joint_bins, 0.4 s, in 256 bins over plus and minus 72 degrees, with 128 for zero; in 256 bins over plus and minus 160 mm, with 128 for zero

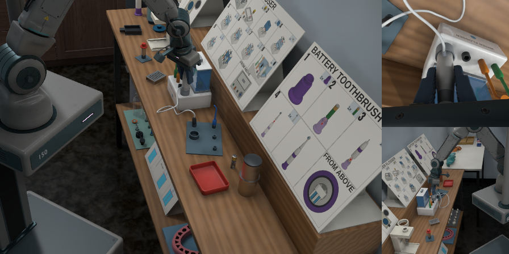R joints -67 30 -16 113 28 27 -42, 348 431 923, 8 24 -97, -96 29 -1, 24. Torso joints 528. Base. Camera 942 -789 1811, -32 71 -63, 88 47 8

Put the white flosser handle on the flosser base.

128 128 128 128 128 128 128 91 128 128 128 128
